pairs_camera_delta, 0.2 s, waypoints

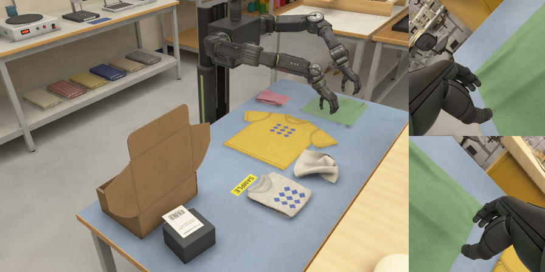R 577 -126 1676, 4 84 55, 78 31 -54, 41, tips 13 12 104, 18 66 105, 3 66 105, -11 66 102, -23 68 92. L 734 -227 1816, 4 84 54, -73 -35 59, 41, tips 13 -12 104, 18 -66 105, 3 -66 105, -11 -67 102, -24 -68 92. Base. Camera 882, -4 -84 -55

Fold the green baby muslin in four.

R: position x=+0 y=+1 z=+2 grip=-1 thumb thumb_x=+0 thumb_y=+0 thumb_z=+0 little little_x=+0 little_y=-1 little_z=+0 | L: position x=+0 y=+2 z=+1 thumb thumb_x=+0 thumb_y=+1 thumb_z=+0 index index_x=+0 index_y=+0 index_z=+0 middle middle_x=+0 middle_y=+0 middle_z=+0 ring ring_x=+0 ring_y=+1 ring_z=+0 little little_x=+0 little_y=+0 little_z=+0
